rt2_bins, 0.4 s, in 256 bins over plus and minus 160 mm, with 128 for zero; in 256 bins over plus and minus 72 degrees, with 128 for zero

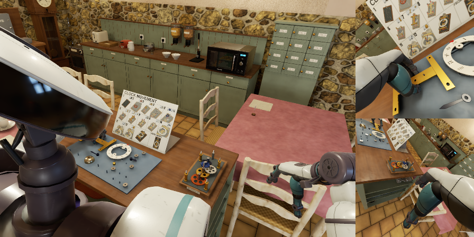R 496 -456 251, 0 0 -100, 87 50 -1, 119, tips 21 -14 152, 30 130 154, 6 130 155. L 800 539 29, -1 0 -100, -97 23 1, 32, tips 21 -29 153, 34 -82 155, 9 -82 155. Base. Camera -108 -245 837, 83 25 -50, 30 -95 3

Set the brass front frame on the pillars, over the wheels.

0 128 128 128 128 128 128 0 128 128 128 128 128 128 128 128 128 127 128 130 128 128 128 226 130 105 121 126 140 125 127 139 124 128 128 128
